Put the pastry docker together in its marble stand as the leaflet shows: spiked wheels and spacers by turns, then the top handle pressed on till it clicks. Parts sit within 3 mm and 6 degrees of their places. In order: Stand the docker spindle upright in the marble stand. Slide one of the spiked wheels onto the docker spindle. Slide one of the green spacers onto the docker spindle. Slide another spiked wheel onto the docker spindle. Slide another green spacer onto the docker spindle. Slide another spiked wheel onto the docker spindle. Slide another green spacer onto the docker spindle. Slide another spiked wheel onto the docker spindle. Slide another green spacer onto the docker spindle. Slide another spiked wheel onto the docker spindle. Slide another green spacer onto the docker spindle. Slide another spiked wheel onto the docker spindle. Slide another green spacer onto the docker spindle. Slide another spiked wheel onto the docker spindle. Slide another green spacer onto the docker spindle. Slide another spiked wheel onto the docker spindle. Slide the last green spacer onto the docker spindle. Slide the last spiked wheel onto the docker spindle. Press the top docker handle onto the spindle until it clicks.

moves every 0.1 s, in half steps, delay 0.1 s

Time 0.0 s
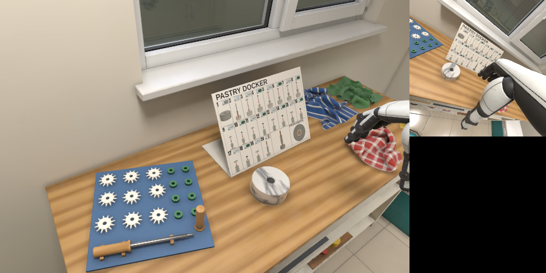C540 R606607364500600500467500594136t521485675i530648677m506649678r482650673l460647646e612531232

hold
B501504500
B504513500
B508525500
R496500499 B512537500
B515547500
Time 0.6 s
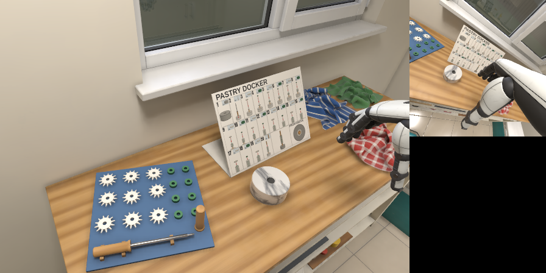C540 R597607364500600500467500594136t521484675i530648677m506649678r482650673l460647646e601531232

B517555500
B518558499
B518558499
B518557500
B516551500
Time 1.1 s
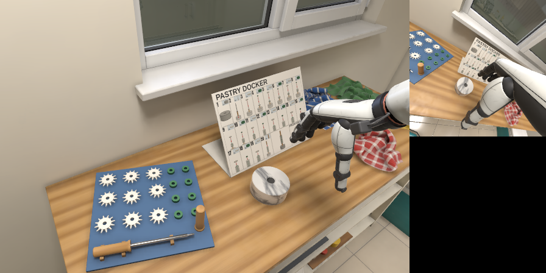C540 R566607363500600500467500594136t521484675i530648677m506649678r482650673l460647646e575531231

B514545500
B511535500
B507523500
B503511500
hold
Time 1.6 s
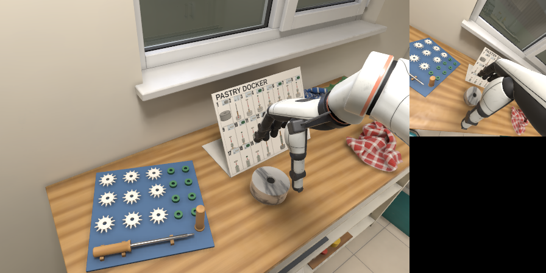C540 R546607363501600500467500594136t521484675i530648677m506649678r482650673l460647646e552531231

hold
hold
hold
hold
Ri499500500m500495500
Ri496500500m500466495r500478502l501493503
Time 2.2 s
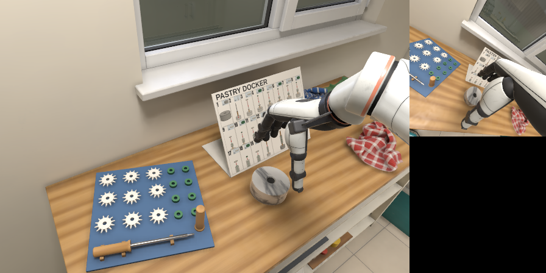C540 R546607362500600500467500594136t521484675i530648677m506649678r482650673l460647646e551531231

Ri494500500m501428470r500439488l503462509
Ri493500499m502427443r503412448l509419487
Rm503453439r504433425l509417448
Rm502483463r503471442l506451435
Rm501496487l502489457
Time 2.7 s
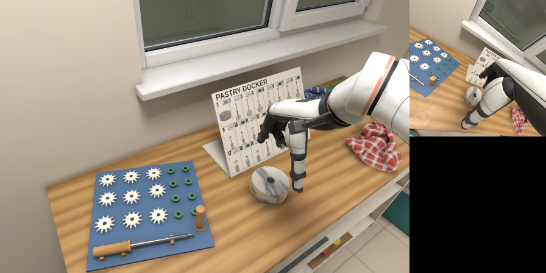C540 R546607362500600500467500595099t521484675i522644678m508565617r485556611l469555617e551531231

Rm500498492r500500495l500502482
Rt500501500i499500500m500499494r500501493l501502493
R488508496t500507501i500495500r500501494
R472516492500502500500t500512501i500490500
R460524488t500516501i500489500
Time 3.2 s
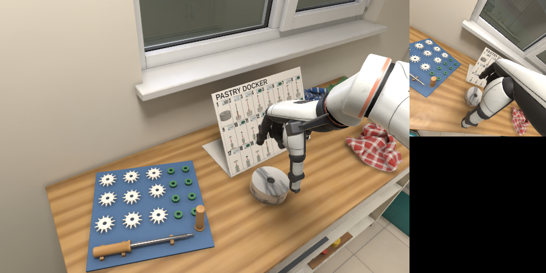C540 R544608362500600500468500595090t522489676i521639679m509562606r486557594l470556585e551531230

R455526485500502500500t500513500i500490499
R453528486t500513500i500489500
R453528486500502500500t500513500i500488500
R453528486t500513500i500487500
R453528486501502502500t500511500i500488496
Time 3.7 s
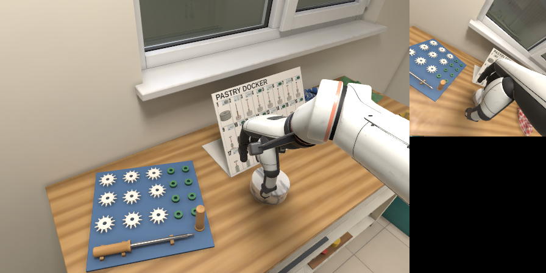C540 R532616358501600500470500595059t522511677i521621678m509562606r486557594l470556585e553532228

R453530486501502502500t500509496i500488488
R453528486t500509490i500494491
R453528486500502500500t500510484i500496491
R453528486t501507492i500500501
R453528486501502502500t501505497i502486490
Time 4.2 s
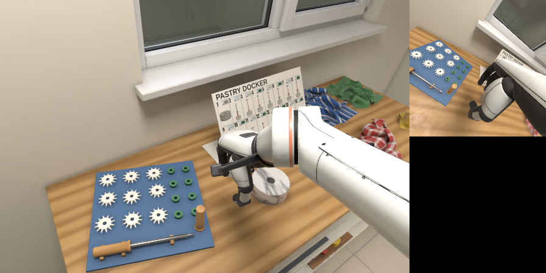C540 R519624354501600500472501596034t522528664i522606666m509562606r486557594l470556585e556532228

R453528486501502502500t502508493i502491491
R453528486501502502500t500502492i501499492
R453528486500502500500t499497497i499508501
R455528485500502500500
R455528485501502502500
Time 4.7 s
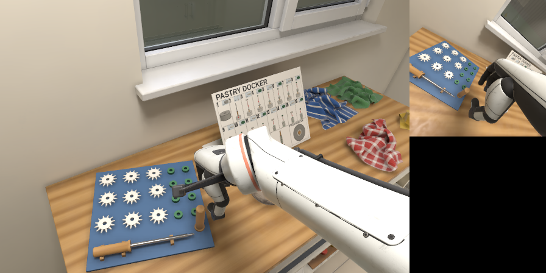C540 R505632351501600500474500596030t523531658i523602659m509562606r486557594l470556585e557531231

R455528485501502502500
R453528486501502502500
R453528486
R453530486498502501500
R456530487
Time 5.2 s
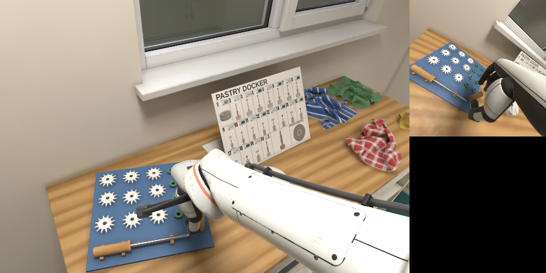C540 R492640347501600500476500597032t523529660i522604660m509562606r486557594l470556585e556531237

R458532487501502502500
R460536488501502502500
R463540489
R467544490
R473546490
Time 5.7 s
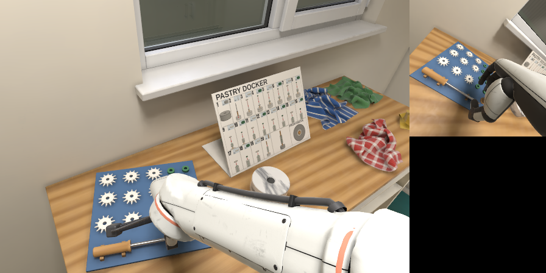C540 R481651344501600500477500597032t522529660i522604660m509562606r486557594l470556585e550531245

R478542492
R485536494501502502500
R492522496
hold
hold
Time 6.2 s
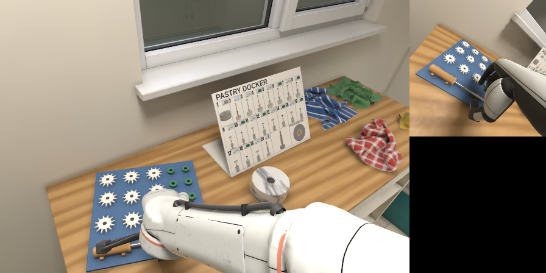C540 R476660342500600500478500598032t522529660i522604660m509562606r486557594l470556585e544531252

hold
hold
hold
R504496501
hold
R504498499
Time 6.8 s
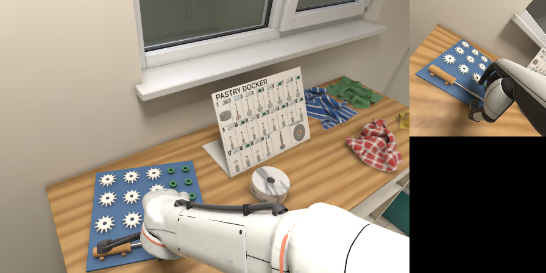C540 R476660342500600500478500598032t522529660i522604660m509562606r486557594l470556585e544531252

hold
hold
R501508504t501505495i501495496
R499520509t502510495i502490496
R499526511t502511496i502489497
R499524511i501494499
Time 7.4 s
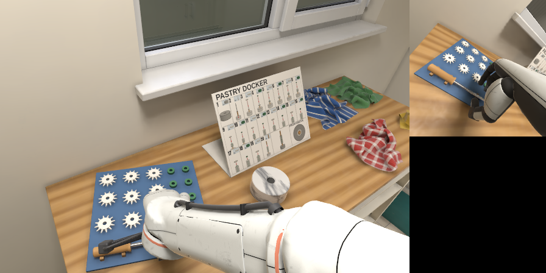C540 R476662343500600500478500598024t524534656i523599657m509562606r486557594l470556585e543532253

R501522510i500495500
R501524508t500502500
R502522506i500497500
R503520503t499502500
R504518501500500500500t500499499i501497499r500500499l500500499
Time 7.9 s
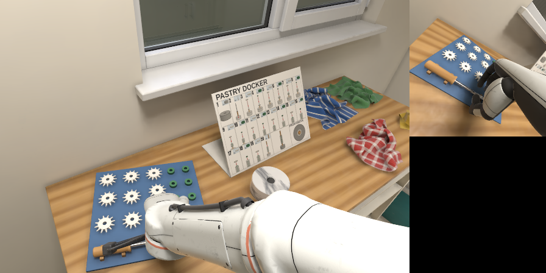C540 R476669346500600500478500598012t525542655i524591657m509561605r486557594l470556585e538533259

R504518501t500502498i501494498m500500497r500501496l500500497
R504518501t500499500i500499500m500501500r500500499l500499500
R504518499t500503499i500498499m500500499r500500499l500500499
R504516499t500500501i499502501m500500502r500500502l500500502
R504514501
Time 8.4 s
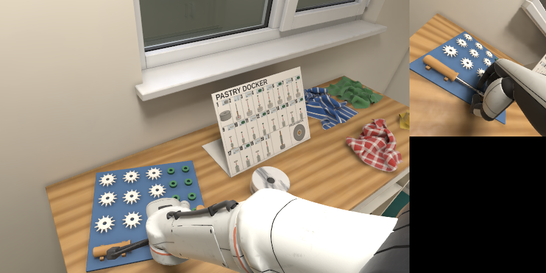C540 R477675346500600499478501598010t524543654i525588656m509562604r486557592l470555584e535535262

R504510501
hold
hold
hold
R502502499i500501500
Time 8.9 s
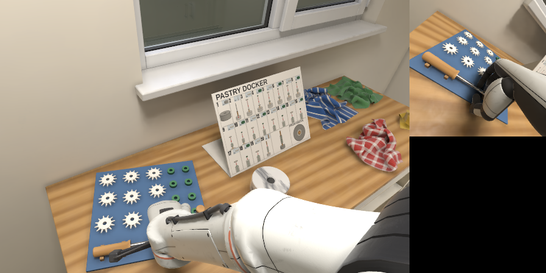C540 R477677346500600500478500598010t524544654i525589657m509561605r486557594l469556585e534535264

R502504499
hold
hold
hold
hold
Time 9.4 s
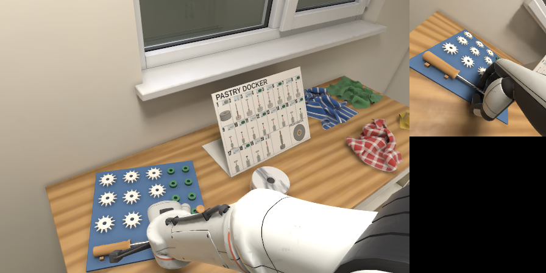C540 R477677346500600500478500598010t524543655i525589656m509561605r486557594l469556585e534535264

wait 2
Ri499501502
hold
Ri499502502
hold
Rt500503500i500499501
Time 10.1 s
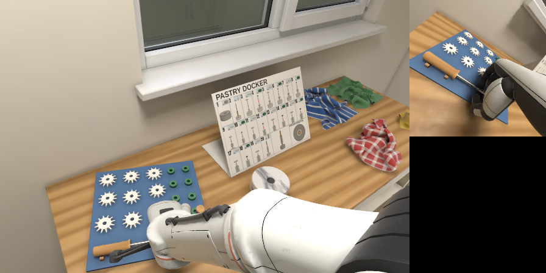C540 R477677346500600500478500598010t524543655i525589656m509561605r486557594l469556585e534535264

R502498499t500505500i500496500
R501492502t500505500i500495500
R501488504i501495500
R502484506t500502500i501495500
Rt500502500i501495500
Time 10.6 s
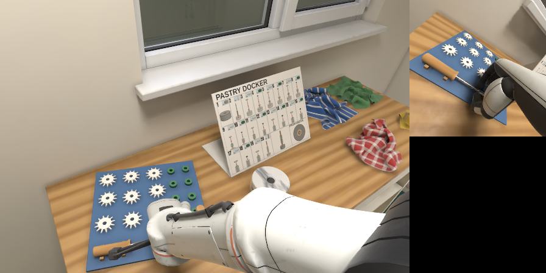C540 R477676347500600500478500598003t524548655i525585657m509561605r486557594l469556585e535535263

Rt500503500i500495500
R502498499t500503500i500495500
Rt500504500i500495500
Rt500504500i501494500
Rt500501499i500498498
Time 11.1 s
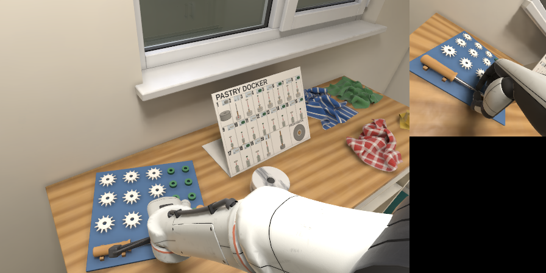C540 R477675347500600500478500598000t524552655i526579658m509561605r486557594l469556585e535535263

Rt501503498i501496497m500501497r500500497l501500497
Rt501506496i501494495m500500495r500500496l501501496
Rr500500496
Rt501507497i501493497m500500495r500500496l501501496
R499492498501500497500m500500496r500500496
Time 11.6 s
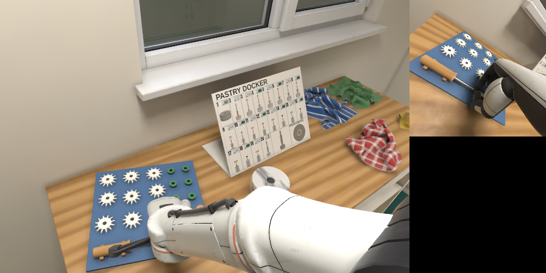C540 R477675347500600500478500598000t525553654i526577656m509561600r486557590l470557581e535535263

R497476499502500493500m500500496r500501496l501501497
R493464498504500488500m500500496r500501496l500501497
R491458499504500482500m500500496r500501496l500501497
R486458496503500478500m500500496r500501496l500501497
R484456495504500473500m500500496r499501496l500501497
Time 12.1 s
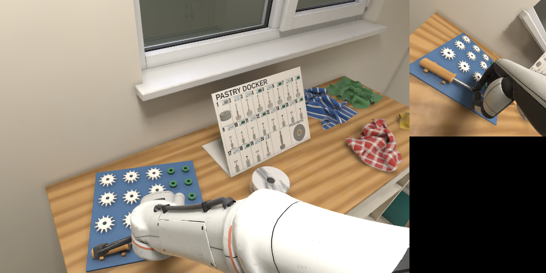C540 R476667347511599503478500598000t525553654i526576656m509562594r486558584l470558576e536534260

R482456496505498471500
R477456495506498468500m500502498r499502498l500501498
R473456494506500468500
R471456495507500470500
R470460493505500471500
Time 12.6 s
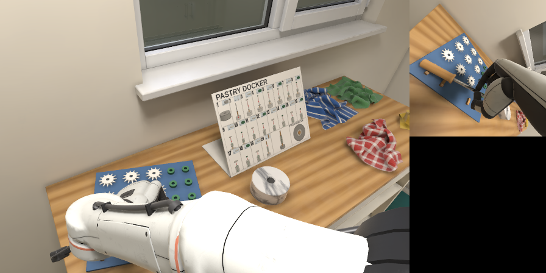C540 R471654346538592509478500598000t525553654i526576656m509563590r485560580l469560573e530535259

R466462494504500469500
R464464493506500468500
R461466492506500468500
R461470492507500470500
R458470493506498468500
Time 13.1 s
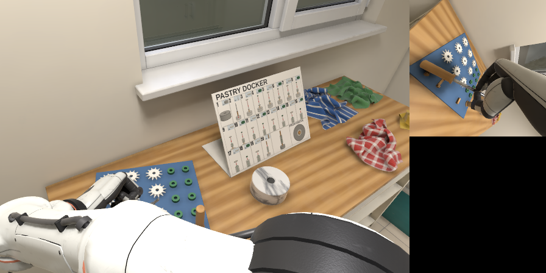C540 R462644344562577514478500598000t525553654i526576656m509564590r485560580l469560572e516541262

R458474493506498468500
R455478492507500470500
R455480492507500470500
R453482491506500468500
R453486491506500468500
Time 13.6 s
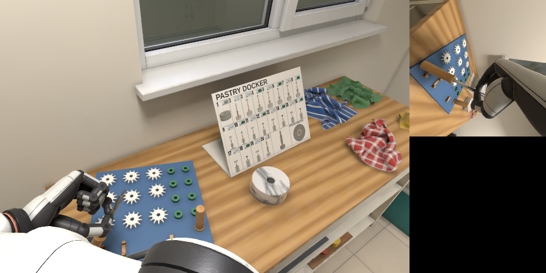C540 R450636341581556518478500598000t525553654i526576656m509564590r485560580l469560572e499552264

R453490491507500470500
R455494492507500470500
R455498492507500470500
R464496493504500475500
R475486494504500482500
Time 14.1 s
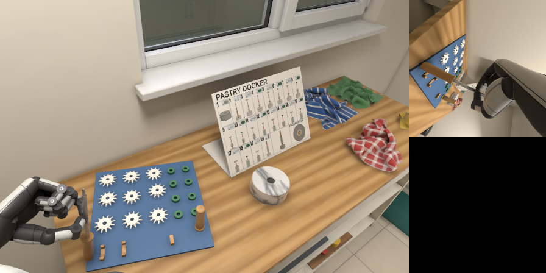C540 R437632338593530520478501598000t524553654i526576656m509564590r485560580l469560572e480574265

R484466497504500488500
R494440500
R505426503
R522426509500498500500
R544440519
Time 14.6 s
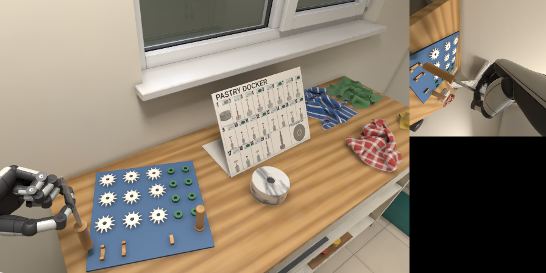C540 R435619338595524521478500598000t525553654i526576656m509564590r485560580l469560572e479574264

R569458530
R586470537500498500500
R595476538
R595478538500498500500
R595480538
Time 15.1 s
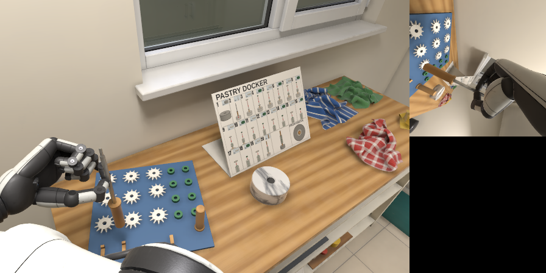C540 R456610348594524523476500597000t525553654i526576656m509564590r485560580l469560572e494557265

R596478540500498500500
R598478541
R596478540501498502500
R597478539
R596478540501496502500
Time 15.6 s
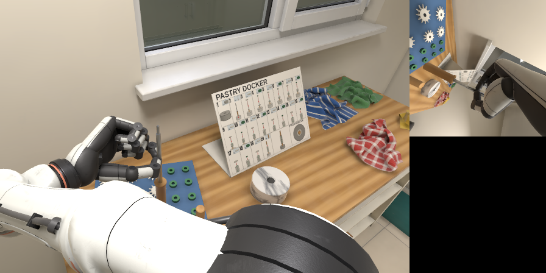C540 R482604360594524524475500597000t525553654i526576656m509564590r485560580l469560572e512544265

R596478540
R596482540500498500500
R598488541500498500500
R598496541500496500500
R598506541
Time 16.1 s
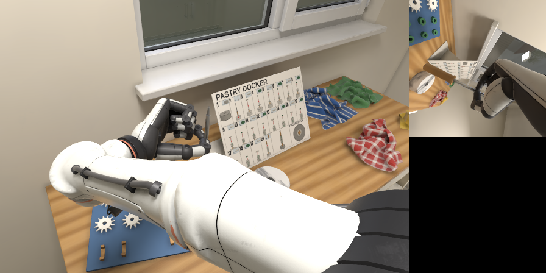C540 R508600372593524526473501596000t525553654i526576656m509564590r485560580l469560572e528536263

R596516540
R596524540503496501500
R593528539
R593532539500496500500
R593534539
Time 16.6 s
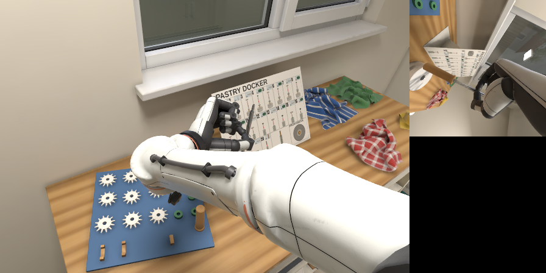C540 R534606384593524528471500596000t525553654i526576656m509564590r485560580l469560572e538534262

R594532540
R587526539
R579520535
R566514527
R547508520
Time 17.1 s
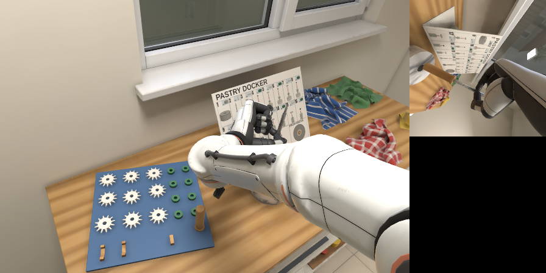C540 R558614395593524528471501596000t525553654i526576656m509564590r485560580l469560572e542534266

R525504513
hold
R502498499
hold
hold
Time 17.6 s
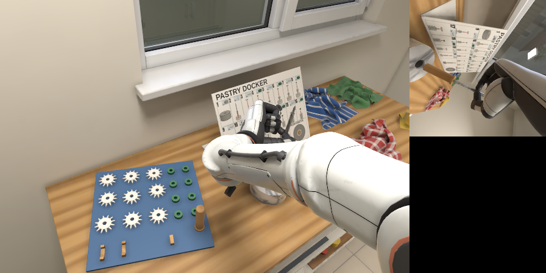C540 R563615397593524529470500595000t525553654i526576656m509564590r485560580l469560572e543535268

R499510496
R500520494
R501524496
R501522497
R499526498
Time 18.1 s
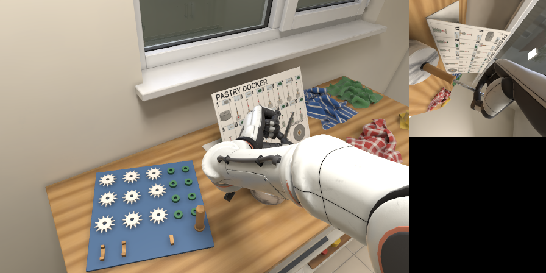C540 R563620397593524529470500595000t525553654i526576656m509564590r485560580l469560572e543535270

R499532498
R499534498
R500532500
R500526500
R499518498
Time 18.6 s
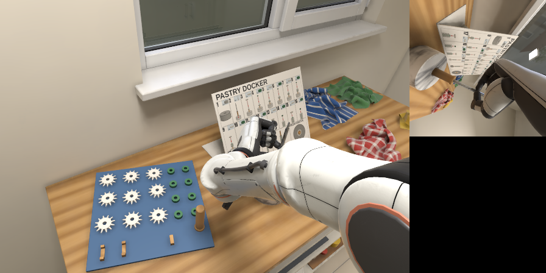C540 R562629397593524529470500595000t525553654i526576656m509564590r485560580l469560572e541538275

R501508497
R501500497501498502500
hold
hold
hold
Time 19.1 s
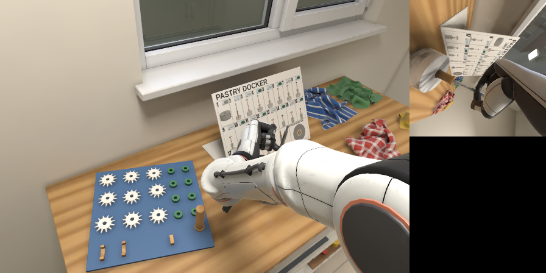C540 R562631397592524530469500595000t525553654i526576656m509564590r485560580l469560572e540538277

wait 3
R499498498
hold
R501498497
hold
R501498497t500504499i500497499
Rt499500500i500499500
Rt500499500i500501500
Rt500498500i500502500
Rt501497500i500503500
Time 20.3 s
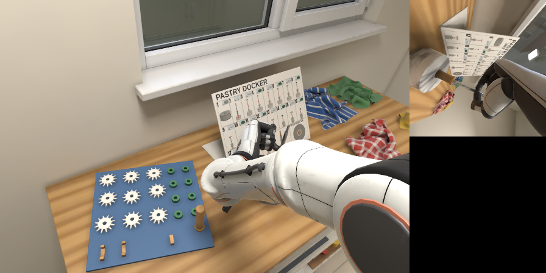C540 R562631397592524530469500595000t525552654i526577657m509564590r485560580l469560572e540538277

Rt500497500i499504500m500500501r500500501l500500501
Rt500494500i499508500m500499507r500499502l501497504
Rt499497500m500498510r500497509l500498504
Rm500499509r500499507l501497507
Rm500501505r500499504l501499504
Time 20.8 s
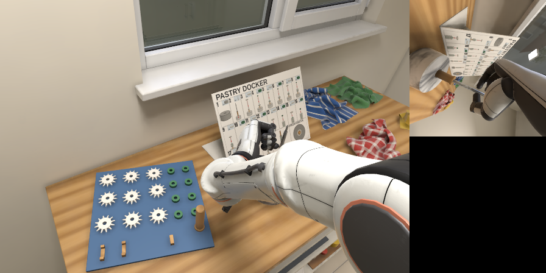C540 R562631397592524530469500595006t524546655i525586657m509562598r486558585l469557576e540538277

Rm500500503r500500503
Rm499500503r500500503l501500502
R492496496t500496500i499505499m499500503r500500503
R478492491t500490501i499510500m500500503r500500503l500500502
R461490485498500501500t499485502i498515501r500500503l500500503
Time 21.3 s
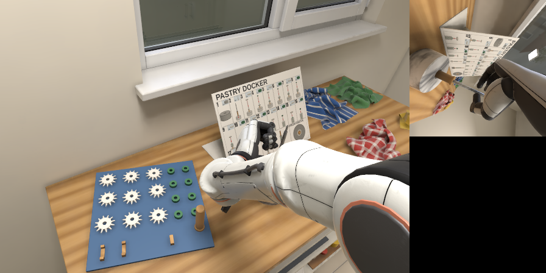C540 R561630396592524530469500595009t524545655i525589656m509562603r486558591l470556581e540538276

R454492484497500503500t498487504i497512504m500500502
R451494480493496511500i498507504r500499502
R448500477487492519500l501499501
R446502476485490524500t500499501
R445506474482490527500
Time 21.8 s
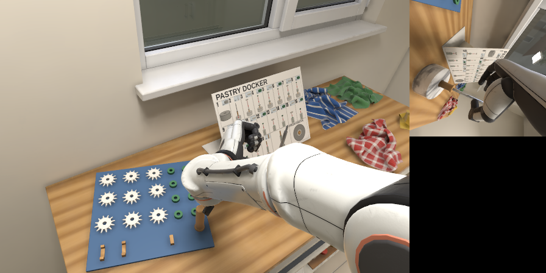C540 R545631390587538532464504593032t522530659i522603661m509562606r486557594l470555585e540535268

R445506474480490528500
R443506475480488528500
R441506475480488530500
R443506475480488530500
R444506477480488530500
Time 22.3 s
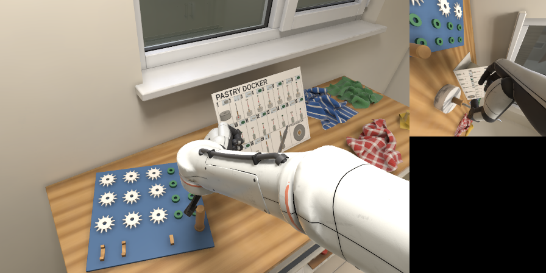C540 R530634384573561532453511588032t523530659i522603661m509562606r486557594l470555585e543533260

R444508477480488530500
R446508476480490530500
R446508478480490530500
R444508478481488532500
R444510478480488530500
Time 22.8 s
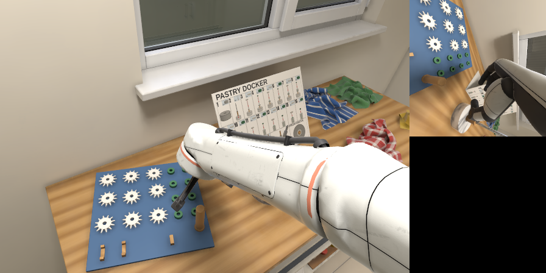C540 R513638377551582525440513579032t523530659i522603661m509562606r486557594l470555585e546532256

R446510478480488530500
R447510480480490530500
R449510479480490530500
R448512477478488530500
R447512480480488530500
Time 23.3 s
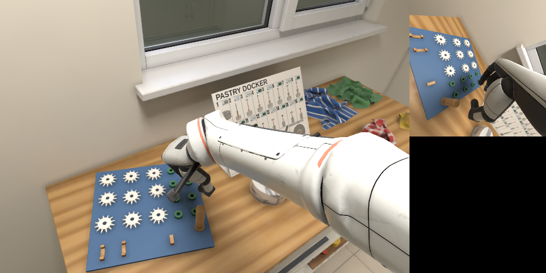C540 R496642370526596513429510570032t523530659i522603661m509562606r486557594l470555585e546532257

R446512482480490530500
R447514480480490528500
R449516479480490528500
R456526483483490525500
R468548487488492521500
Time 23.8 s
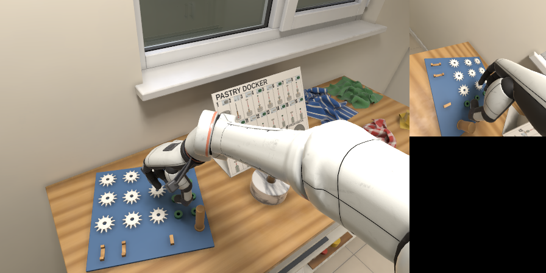C540 R479646364502600497420503560032t522530659i522603661m509562606r486557594l470555585e544534264

R480568492492496513500
R494582494494500508500
R501578497
R506560498
R504534499
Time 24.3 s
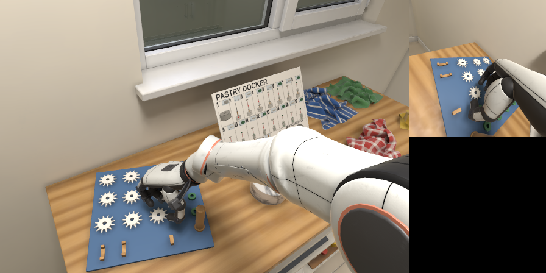C540 R474664362494599491418500558032t522530659i522603661m509562606r486557594l470555585e539538276

R503514497
hold
hold
hold
R496510512
